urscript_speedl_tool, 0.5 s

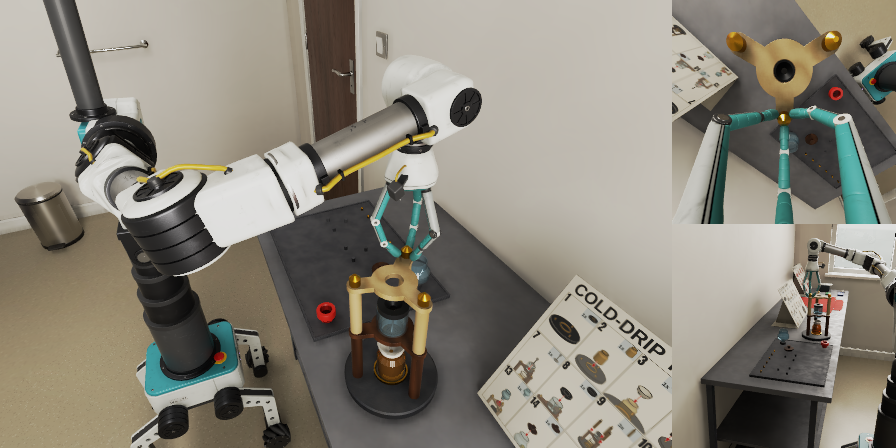R 106 454 562, 1 100 1, -57 0 82, 19, tips 0 -16 199, 14 8 199, -13 8 200. Base. Camera 1497, -3 57 82, 100 5 0

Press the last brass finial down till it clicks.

speedl(in_tool([0.001, -0.001, -0.030, 0.00, 0.02, 0.00]), a=5)
rq_move(225)
set_thumb([0.000, 0.001, 0.000])
set_index([-0.003, -0.001, 0.000])
set_middle([0.003, -0.003, 0.000])
set_base([0.000, 0.000, 0.000])
